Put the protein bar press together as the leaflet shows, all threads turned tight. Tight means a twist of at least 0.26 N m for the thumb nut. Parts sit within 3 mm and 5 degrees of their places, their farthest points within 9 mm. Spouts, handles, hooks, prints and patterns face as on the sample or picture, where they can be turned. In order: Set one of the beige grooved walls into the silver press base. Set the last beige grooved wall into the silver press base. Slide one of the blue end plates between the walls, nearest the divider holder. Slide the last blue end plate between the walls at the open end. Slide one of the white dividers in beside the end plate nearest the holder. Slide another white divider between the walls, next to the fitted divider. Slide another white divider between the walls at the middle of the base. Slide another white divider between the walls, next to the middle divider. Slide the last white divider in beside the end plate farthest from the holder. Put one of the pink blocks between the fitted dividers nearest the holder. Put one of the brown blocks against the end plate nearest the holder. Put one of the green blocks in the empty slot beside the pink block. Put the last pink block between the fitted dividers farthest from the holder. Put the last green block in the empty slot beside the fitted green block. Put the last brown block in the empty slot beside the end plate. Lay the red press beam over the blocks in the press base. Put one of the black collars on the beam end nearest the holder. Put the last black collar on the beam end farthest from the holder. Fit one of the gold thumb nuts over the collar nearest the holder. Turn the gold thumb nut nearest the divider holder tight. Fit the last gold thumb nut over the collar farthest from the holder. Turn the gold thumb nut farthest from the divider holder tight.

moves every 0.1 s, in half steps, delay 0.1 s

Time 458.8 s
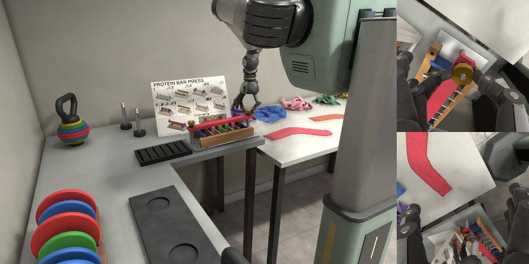C523 R624571556500600500492500400126t500424645i523574647m500574647r477574647e692474546 L561604561499600500578501438025t500522644i523422645m500479645r477422645e527488508

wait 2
Lt500481492m500530486
Lt500494498m500510497
L501498496t500501500m500500501
L501498496500494500500m500501500
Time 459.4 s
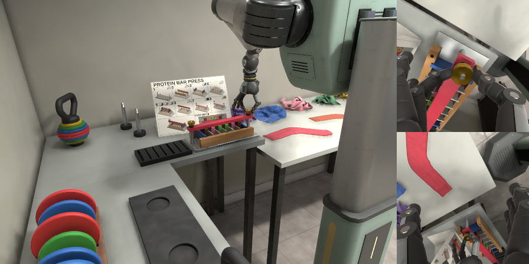C523 R624571556500600500492500400126t500424645i523574647m500574647r477574647e692474546 L561604561499600500575501434027t500522644i523422645m500478646r477422645e527487508

L499498496500478500500t500501500m500501500
L499500496500456500500t500501500m500501499
L498500498500430500500t500504500m500499499
L498498498500410500500t500506501i500491495m500496500r500491495
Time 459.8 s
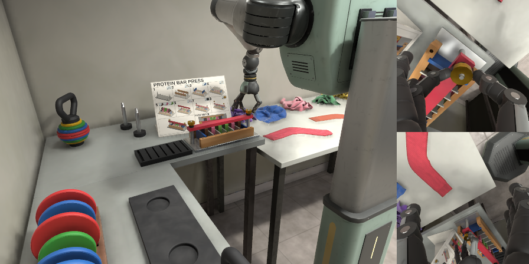C523 R624571556500600500492500400126t500424645i523574647m500574647r477574647e692474546 L561604561499600500588501453030t500524644i523422645m500476646r477422645e526489508

L499498496500398500500t500506501i500486492m500494500r500483491
L499498496500398500500i500486492m500494501
L496498497500398500500i500487492m500497500r500488492
L496498497500398500500t500502500i500490492m500500501r500492493
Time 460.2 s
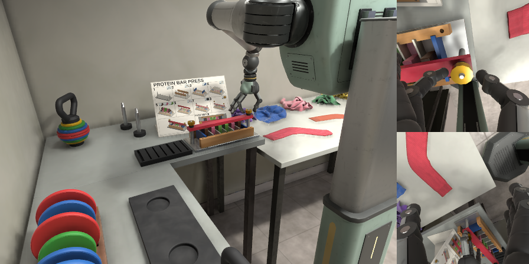C523 R624571556500600500492500400126t500424645i523574647m500574647r477574647e692474546 L561604560499600500596501527042t500529645i523408637m500470646r477406636e523495507

L498498498500398500500i500492493m500501500r500493494
L501498496500396500500
L501500496500400500500
L499500496500398500500i500496496e502512502
